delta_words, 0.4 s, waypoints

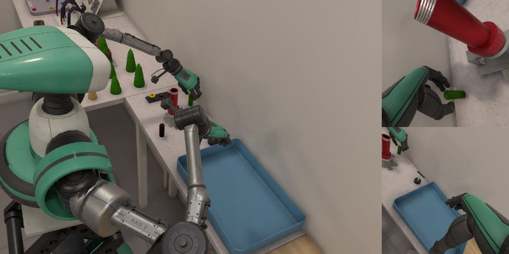R 99 793 789, 0 100 0, 68 0 73, 96, tips 15 -12 123, 21 106 124, 4 106 125, -13 107 122, -28 104 102. L 69 998 1329, 24 91 34, -80 0 59, 32, tips 15 -23 124, 24 -70 126, 6 -69 125, -10 -40 66, -22 -39 60. Base. Camera 1057, 5 67 74, 100 -7 0

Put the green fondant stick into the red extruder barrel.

R up 1 L right 1 down 6 tipaway 0 close 9t500495500i500504499m500504499r500501499l500500499 B500500500
